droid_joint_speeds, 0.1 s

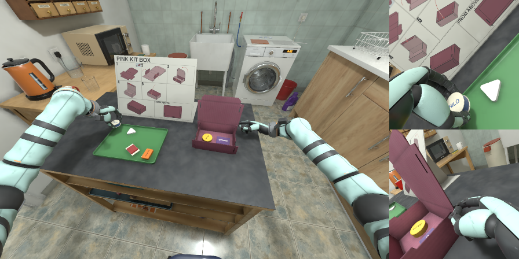R joints 52 48 -27 70 138 -68 31, 612 -172 45, -33 88 -34, 94 29 -16, 0, tips 28 66 79, 24 92 102, 4 33 54. L joints 49 57 -10 84 83 -89 32, 637 382 65, 1 0 -100, -99 17 -1, 27, tips 13 -20 104, 17 -59 105, 3 -61 105. Torso joints 157. Base. Head 2 31. Camera 210 4 470, 70 3 -71, 4 -100 -1

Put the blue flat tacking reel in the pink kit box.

[0.00, 0.00, 0.00, -0.01, 0.00, 0.00, 0.00, 1.00, 0.000, 0.000, 0.000, 0.000, 0.000, 0.000, 0.000, 0.000, 0.000, 0.24, -0.08, -0.28, 0.44, -0.03, -0.32, 0.75, 0.85, 0.000, 0.000, 0.000, 0.000, 0.000, 0.000, 0.000, 0.000, 0.000, 0.000, 0.000, 0.000, 0.00, 0.00, 0.00]
